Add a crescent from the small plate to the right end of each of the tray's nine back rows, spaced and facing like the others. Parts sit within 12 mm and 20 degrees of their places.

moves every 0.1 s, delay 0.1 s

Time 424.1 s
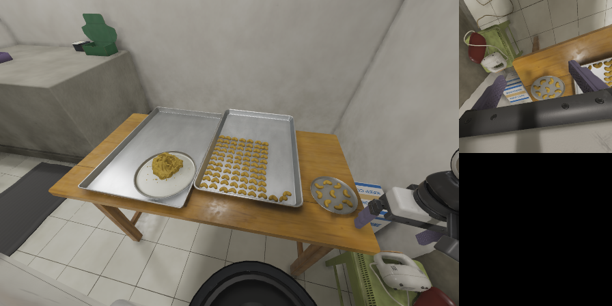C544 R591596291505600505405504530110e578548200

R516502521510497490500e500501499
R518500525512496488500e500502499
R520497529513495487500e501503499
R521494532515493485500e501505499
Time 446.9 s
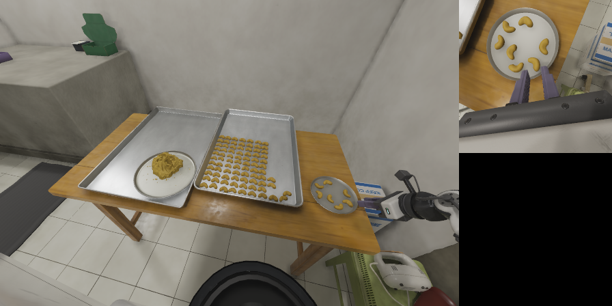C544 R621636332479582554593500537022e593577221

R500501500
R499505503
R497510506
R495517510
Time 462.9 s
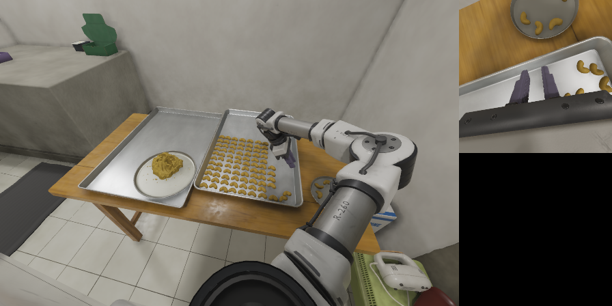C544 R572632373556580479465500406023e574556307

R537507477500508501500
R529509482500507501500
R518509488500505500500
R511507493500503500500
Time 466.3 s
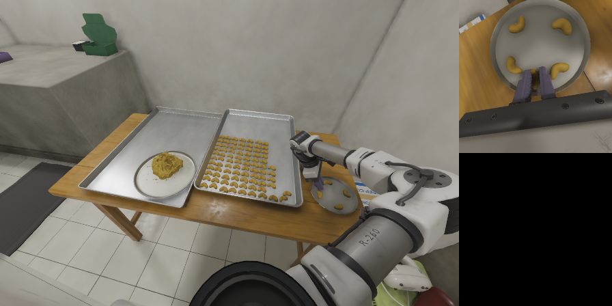C544 R598648357552581473454500411015e585563292

R499490501
R498487501500499500500
R497482502500496500500
R495479505500492500500
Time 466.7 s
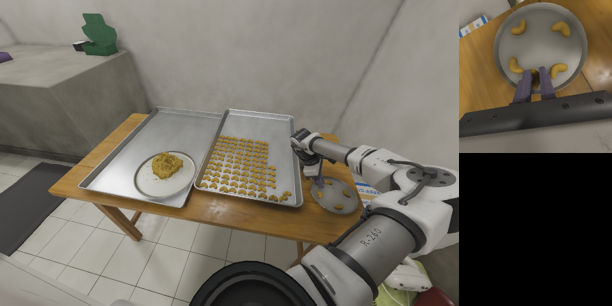C544 R598644357552581473455500411015e585561292

R493478508500483500500
R490481511500474500500
R487485514500466500500
R484488517500461500500
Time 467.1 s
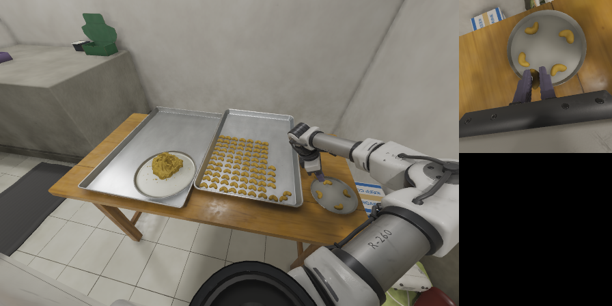C544 R595636360557581486476500403015e585554289

R482492518500459500497
R480495518500458501496e508494476
R479498519500458501508e513508473
R480499519501458501500e513512473
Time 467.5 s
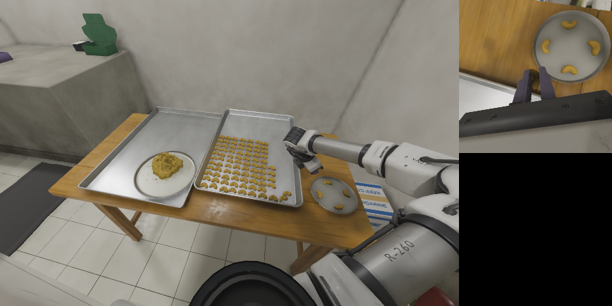C544 R587632368554581522539499408015e589549278

R480500520501458500500e510507475
R479500519501458500500e506501479
R477501519501458501508e504500483
R478502518500458501500
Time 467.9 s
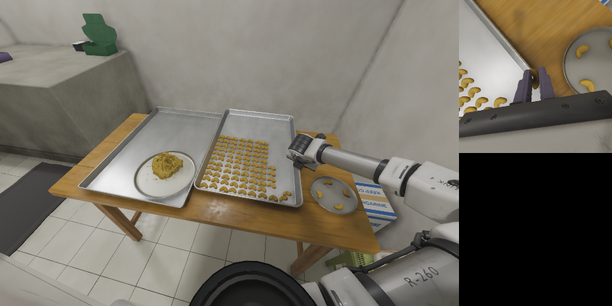C544 R579632375536581546580499440014e591551271

R479503517500459501500
R480504516501461501500
R481505514501463501500
R483506513500465501500
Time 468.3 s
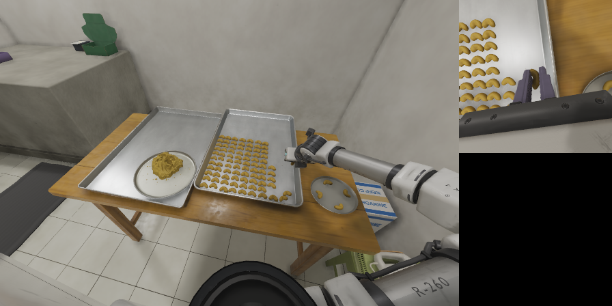C544 R570633382505581558600499493014e592551268

R483506513500465501500e509548503
R481508513500463501500e507562509
R481511512501460501500
R482512511501458500500
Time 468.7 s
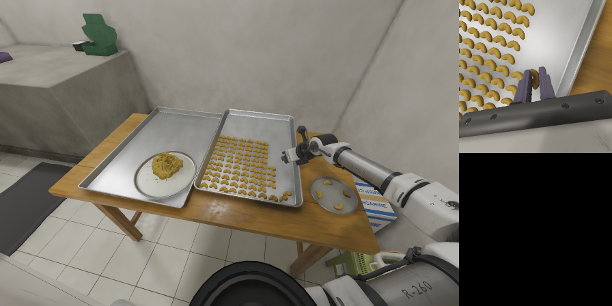C544 R563635387476581553591500541014e595568270

R485511509501458500500
R488510507501462500500
R490508505501469500500
R494506503501478500500
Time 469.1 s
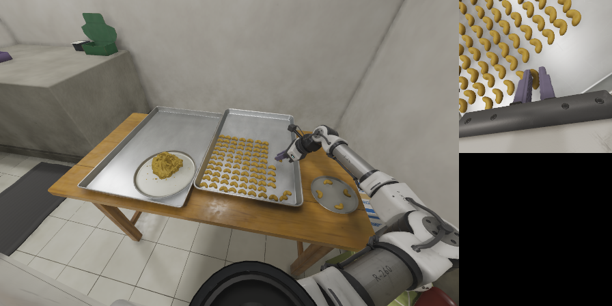C544 R557639391450581532554500584014e591583283

R497503502500486499500
R499501501
hold
R500500500500500500500
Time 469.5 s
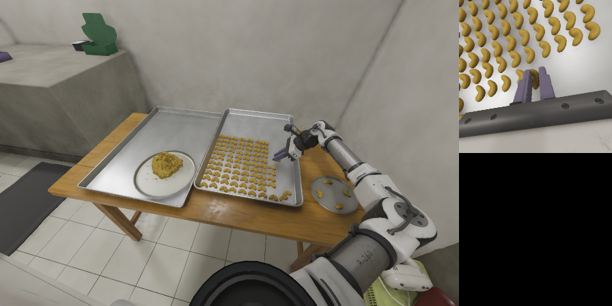C544 R555641392445581520534500594014e587586290

hold
hold
R495504501
R491508503
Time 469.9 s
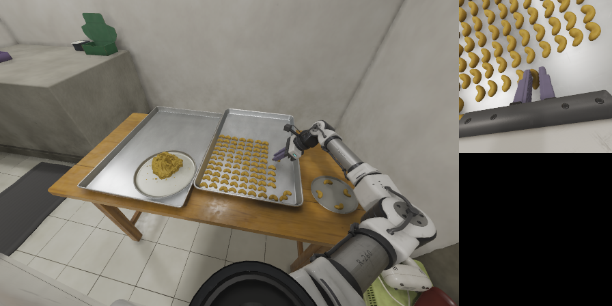C544 R555641392445581520534500594014e587586290

R491513503
R495514502
R498512500
R500508500500500500510
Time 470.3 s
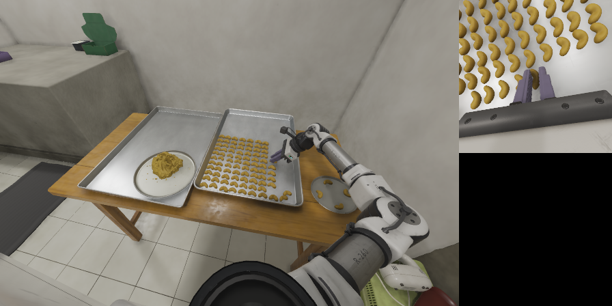C544 R552645393445581520534500594014e586588292

R501504500500500500505
hold
hold
hold
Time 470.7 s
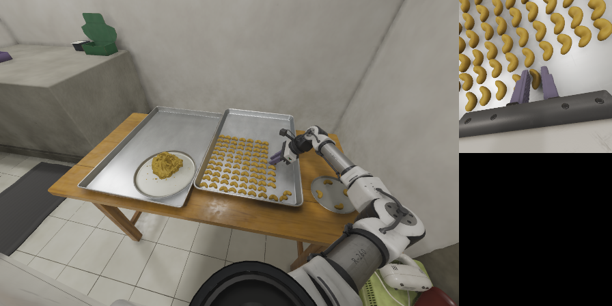C544 R552648393445581520534500594024e586589292

hold
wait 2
R500494500
R501488499500500500505
R504477496500501500500
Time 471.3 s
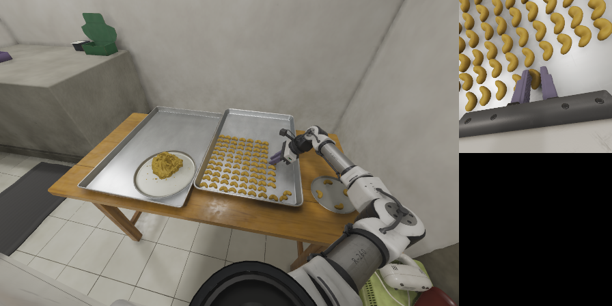C544 R552647393445581520534500594019e586589292

R510469493500503500500
R522466484500507500500
R535470474500511500500
R546482466500516501500
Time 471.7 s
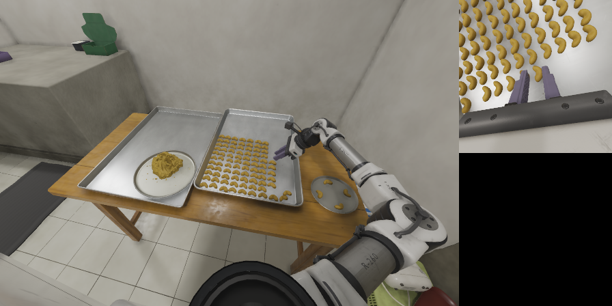C544 R556636390446581523538500592024e589583286

R551492463501520501500
R553499461501522501500
R553500461500522501500e509494443
R553501461500521501500
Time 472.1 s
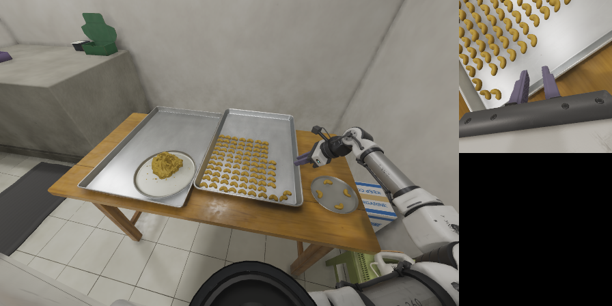C544 R576631375453580537561499579024e596580263

R553501461500521501500
R553501461501522501500
R553500462501522500500
R550502464500522500500
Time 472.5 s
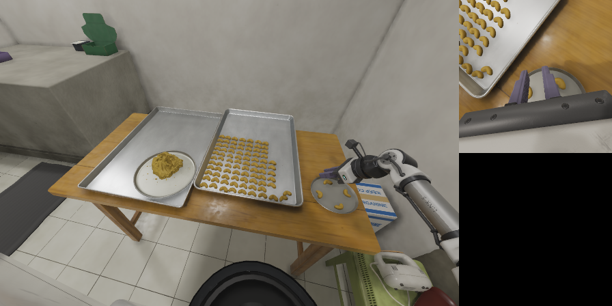C544 R601631357468579552585499553024e597579237

R546504467500521500500
R537508473500520501500
R528510479501517500500
R518510487500512500500
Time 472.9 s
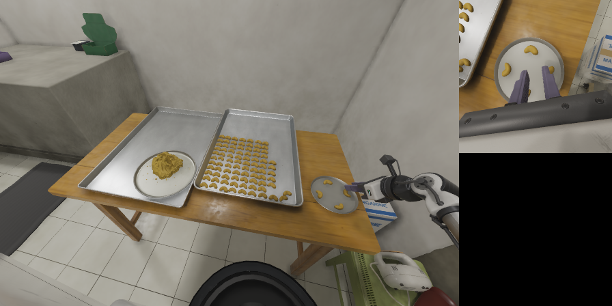C544 R617633345482579559596500529024e595578227

R511508492500508500500
R505504497
hold
hold
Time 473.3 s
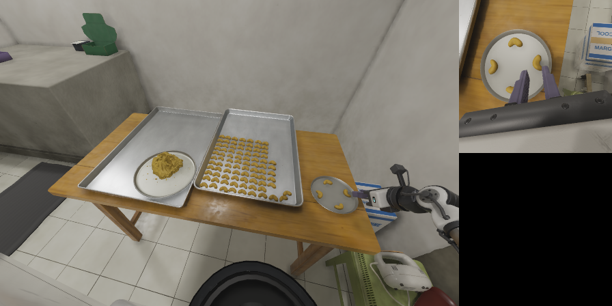C544 R622636341489578561599500517024e594578223

hold
R499505503
R499510507500499500500
R498517512500498500500
R498520515500497500500
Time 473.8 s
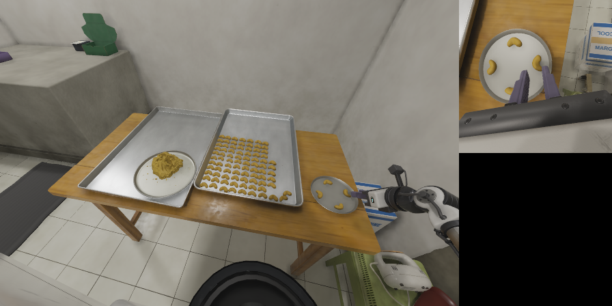C544 R622638343489578561598500518024e594579224

R497520515
R498516512500499500500
R498511508
R499506505
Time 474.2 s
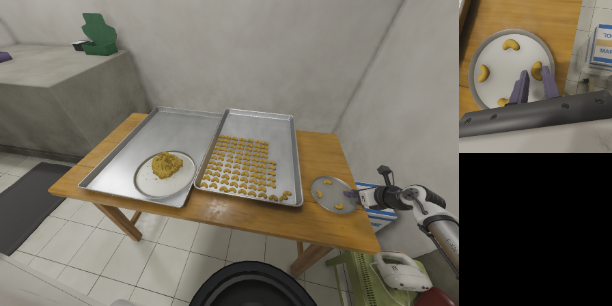C544 R621645348487578561598500520024e595584230

hold
hold
R500500500500500500497
R500500500500500500496
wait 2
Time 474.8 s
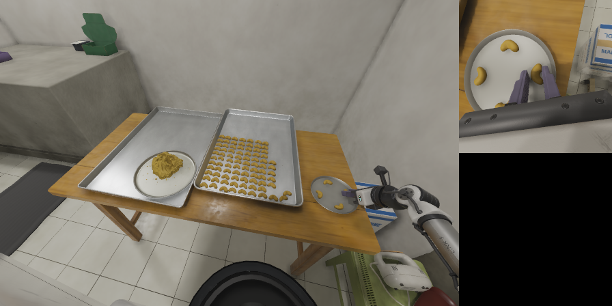C544 R621647349487578561598500520023e595584231

R500500500500500500497
hold
R500500500500500500497
hold
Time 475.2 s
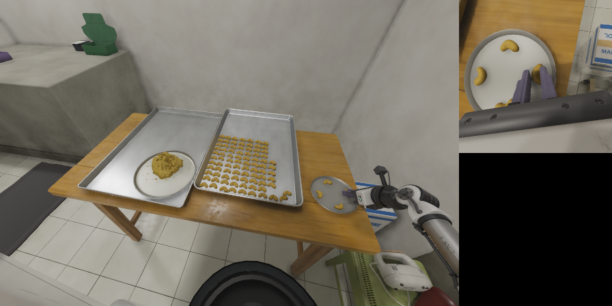C544 R621647349487578561598500520017e595584231

hold
hold
R500500500500500500497
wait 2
R499495501
R499489501
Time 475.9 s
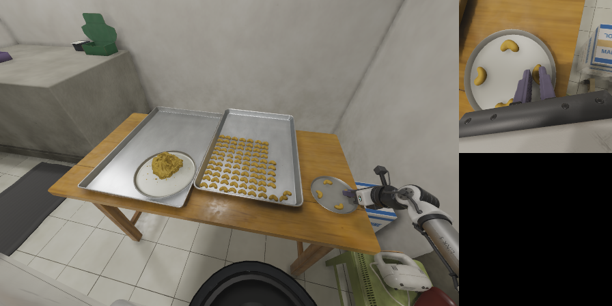C544 R621647349487578561598500520014e595584231

R497479503500501499500
R492472506500504500500
R481469515500511500500
R472472522500517500500
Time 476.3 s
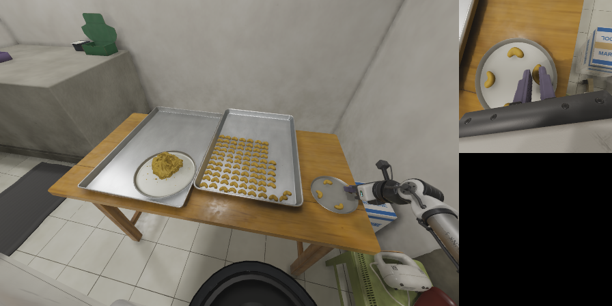C544 R619640351489578561598499518014e596579231

R469482525499520500500e499440523
R472493523499521500500e496439531
R475499520500521500500e492443537
R474500520500521500500e492461537
